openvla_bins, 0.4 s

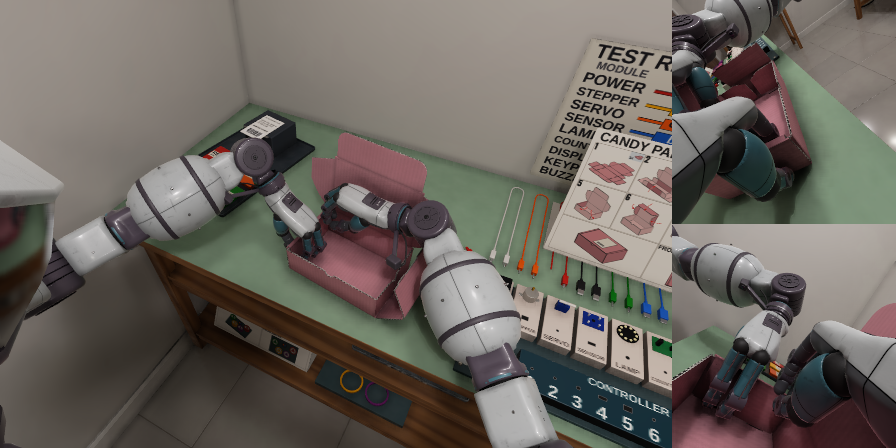R -11 -12 930, -51 27 82, -62 -77 -14, 0, tips 21 42 153, 30 61 150, 6 61 150. L -88 66 954, 0 70 71, -88 -34 33, 4, tips 21 -48 151, 29 -71 154, 6 -74 154. Base. Camera 1558, 1 -69 -72

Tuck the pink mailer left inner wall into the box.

179 136 79 113 142 117 43 128 127 128 129 141 132 128 142 132 128 128 128 128 128 128 0 128 128 128 128 128 128 128 128 127 128 128 128
